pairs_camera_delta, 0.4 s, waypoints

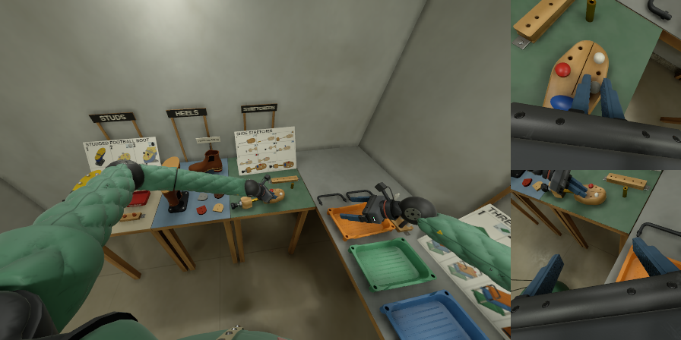R 388 155 703, -56 13 82, 68 -49 54, 104. L 107 149 990, 63 28 72, 49 58 -65, 16. Base. Camera 825, 0 -75 -66

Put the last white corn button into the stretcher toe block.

R: position x=+0 y=+0 z=+1 | L: position x=+0 y=+2 z=+2 rotation rx=-0.1 ry=-0.2 rz=+0.1 grip=+15 | base forward=+0 left=+0 turn_left=+0.0
